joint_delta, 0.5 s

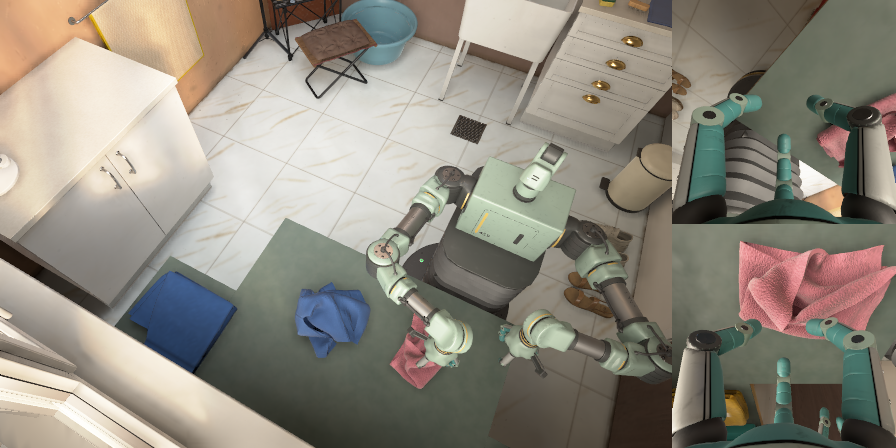R joints 95 16 -83 84 -128 122 57, 528 -39 910, 0 0 -100, -87 49 0, 58, tips 0 -37 147, 32 18 147, -32 18 147. L joints 100 40 -86 122 -118 115 30, 404 157 907, 1 0 -100, 97 -26 1, 59, tips 0 37 147, 32 -18 147, -32 -19 146. Torso joints 243. Base. Camera 903 -171 2183, -44 -23 -87, -47 88 0

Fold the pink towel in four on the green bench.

R498500500501499499504501t500500500i500500500m500500500 L500500500500500500500501t500500500i500500500m501501500 B500500500
